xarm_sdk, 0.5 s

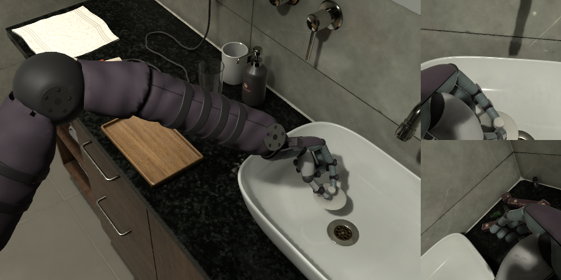R 597 -257 260, 56 63 -53, 60 -76 -27, 114, tips 15 -24 137, 21 109 141, 4 109 141, -13 110 136, -28 111 118. L 735 47 111, 16 -63 -76, -97 -25 0, 2, tips 15 -29 140, 15 -55 140, 7 -36 71, -9 -34 62, -22 -34 56. Camera 165 -302 894, 42 55 -72, 80 -60 0
right.set_servo_cartesian([596.7, -256.5, 259.9, -153.4, -53.5, 16.5])
right.set_gripper_position(850)
right.move_thumb(15.1, -24.4, 137.4)
right.move_index(21.1, 109.2, 140.6)
right.move_middle(3.9, 109.5, 140.5)
right.move_ring(-12.6, 110.0, 135.9)
right.move_little(-28.1, 111.1, 118.2)
left.set_servo_cartesian([734.8, 46.5, 110.7, 179.8, -40.8, -75.2])
left.set_gripper_position(12)
left.move_thumb(15.3, -28.8, 139.7)
left.move_index(15.3, -55.0, 140.5)
left.move_middle(6.8, -35.9, 70.6)
left.move_ring(-8.9, -34.4, 62.2)
left.move_little(-22.3, -34.2, 55.9)

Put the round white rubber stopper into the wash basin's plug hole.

right.set_servo_cartesian([596.6, -256.5, 259.9, -153.4, -53.5, 16.5])
left.set_servo_cartesian([734.0, -7.3, 53.7, 180.0, -40.8, -75.2])
left.set_gripper_position(0)
left.move_thumb(15.3, -32.7, 138.5)
left.move_index(15.1, -50.6, 138.8)
left.move_middle(6.8, -35.5, 70.0)
left.move_ring(-8.9, -33.7, 62.0)
left.move_little(-22.3, -34.2, 56.0)
